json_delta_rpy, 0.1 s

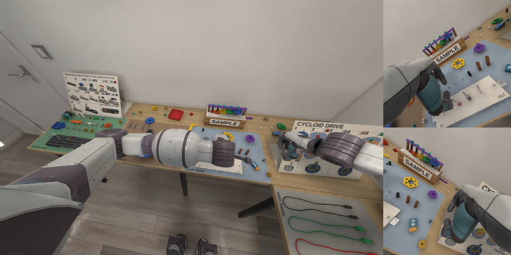R 503 -382 149, 0 0 -100, 100 0 0, 10, tips 24 37 133, 26 80 135, 9 54 93. L 482 -80 102, 5 1 -100, -100 -1 -5, 10, tips 24 -37 133, 26 -80 135, 9 -54 92. Base. Head 9 50. Camera 124 11 710, 64 10 -76, 15 -99 0

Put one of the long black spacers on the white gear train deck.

{"left": {"position": {"x": 9.0, "y": 19.5, "z": 0.9}, "rotation": {"roll": -0.1, "pitch": 0.4, "yaw": 0.2}}}
